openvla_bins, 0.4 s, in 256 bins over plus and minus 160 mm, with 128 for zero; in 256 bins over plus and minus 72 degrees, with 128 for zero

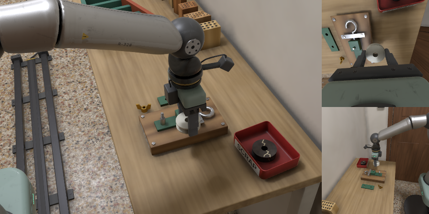R 62 33 865, 8 73 68, 30 63 -72, 54. Camera 1552, -8 -73 -68

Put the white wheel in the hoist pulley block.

87 104 156 128 128 128 102
